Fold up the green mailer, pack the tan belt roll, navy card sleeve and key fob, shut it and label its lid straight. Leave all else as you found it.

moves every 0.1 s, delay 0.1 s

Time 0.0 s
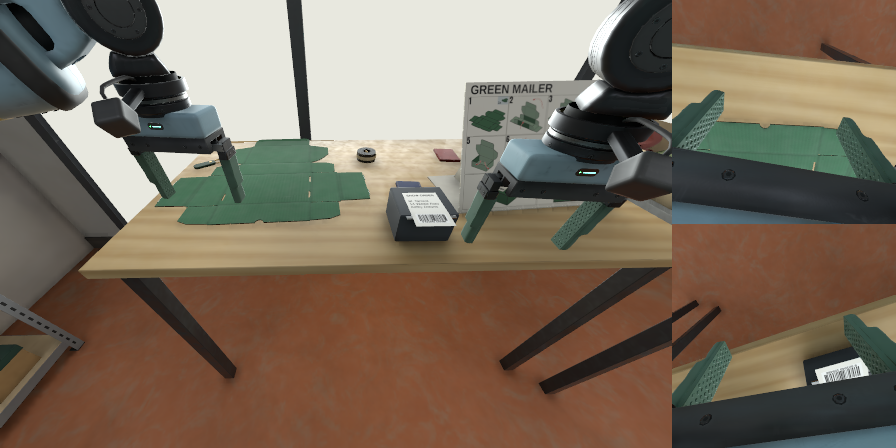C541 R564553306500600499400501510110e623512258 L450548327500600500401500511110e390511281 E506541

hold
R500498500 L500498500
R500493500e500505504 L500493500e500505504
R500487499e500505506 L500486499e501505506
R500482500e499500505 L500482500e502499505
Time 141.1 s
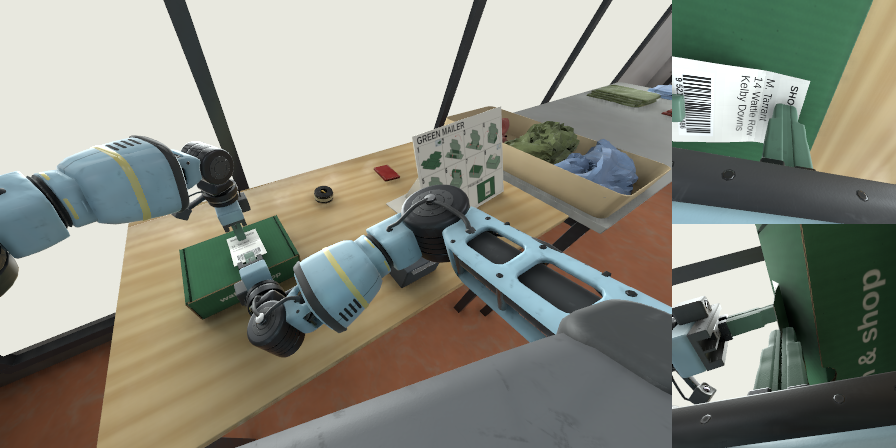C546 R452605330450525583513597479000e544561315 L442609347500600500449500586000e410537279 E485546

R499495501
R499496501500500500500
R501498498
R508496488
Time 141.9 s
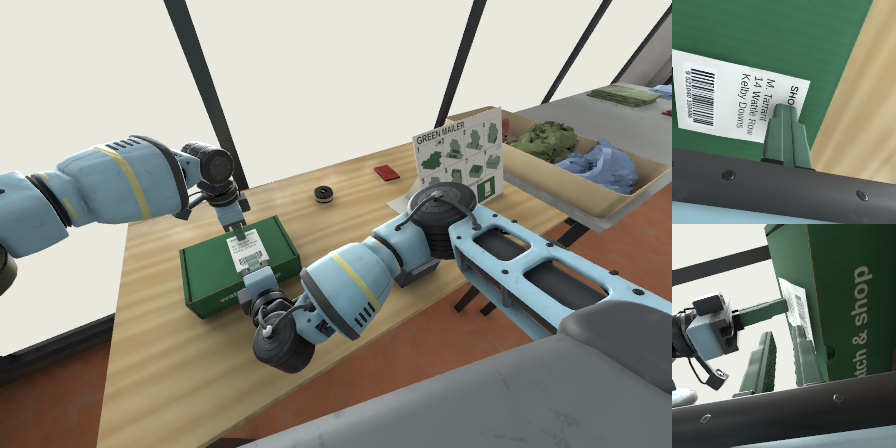C546 R458600323450524583512597479017e547560316 L442608347500600500449500586000e410537279 E485546

R531487503e528488507 L514494477
R519492503 L511503480
R506497501 L505509489
L501512496
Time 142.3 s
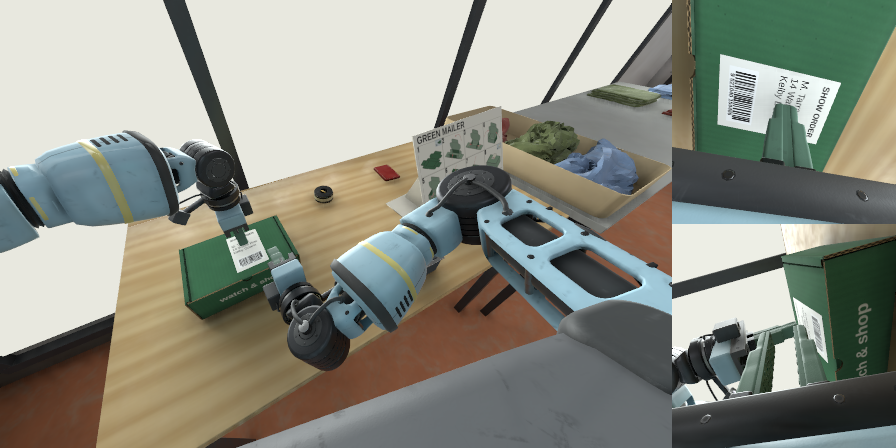C546 R470595323450524583512597479020e557555319 L446605340500600500449500586000e405533276 E485546

L501511499
L501507500
hold
hold
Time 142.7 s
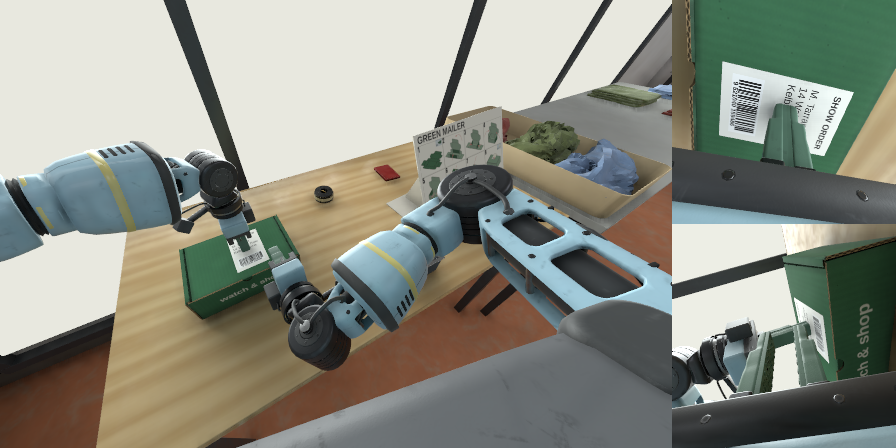C546 R470595323450524583512597479020e557555319 L447609339500600500449500586000e405535276 E485546

hold
hold
L501495499
L503488495
L508485487e495485495
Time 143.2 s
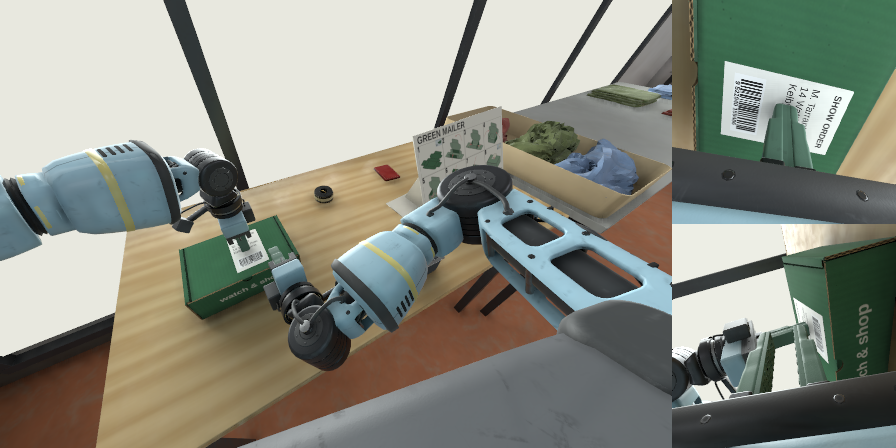C546 R470595323450524583512597479020e557555318 L447607338500600500449500586000e405534276 E485546

L512490480
L510502483
L505513490
L502515496
